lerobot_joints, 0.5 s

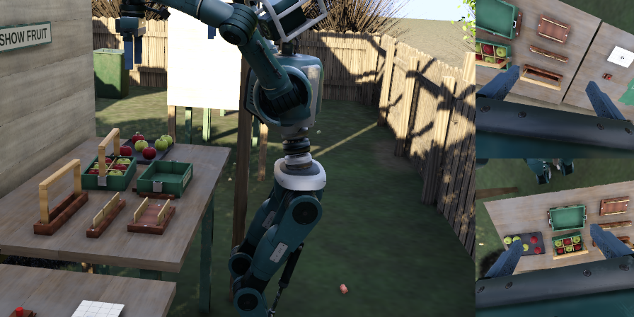R joints 155 17 -101 86 -29 104 -109, 287 -32 540, 0 0 -100, 0 100 0, 110. L joints -30 143 41 64 132 -105 13, 476 353 485, 0 0 -100, 0 100 0, 110. Torso joints 452. Base. Camera 178 1789 685, 0 -95 -31, -100 -2 5
{"right_j1.pos": 154.9, "right_j2.pos": 16.8, "right_j3.pos": -101.1, "right_j4.pos": 85.8, "right_j5.pos": -28.7, "right_j6.pos": 103.8, "right_j7.pos": -109.5, "right_grip.pos": 100, "left_j1.pos": -30.5, "left_j2.pos": 143.4, "left_j3.pos": 41.4, "left_j4.pos": 64.1, "left_j5.pos": 131.6, "left_j6.pos": -105.4, "left_j7.pos": 13.1, "left_grip.pos": 100, "t1.pos": 452.0, "forward.pos": 0.0, "left.pos": 0.0, "turn_left.pos": 0.0}

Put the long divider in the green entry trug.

{"right_j1.pos": 155.0, "right_j2.pos": 16.9, "right_j3.pos": -101.1, "right_j4.pos": 85.9, "right_j5.pos": -28.7, "right_j6.pos": 103.8, "right_j7.pos": -109.4, "right_grip.pos": 100, "left_j1.pos": -30.4, "left_j2.pos": 143.4, "left_j3.pos": 41.4, "left_j4.pos": 64.2, "left_j5.pos": 131.6, "left_j6.pos": -105.4, "left_j7.pos": 13.1, "left_grip.pos": 100, "t1.pos": 452.0, "forward.pos": 54.1, "left.pos": 68.1, "turn_left.pos": 0.1}
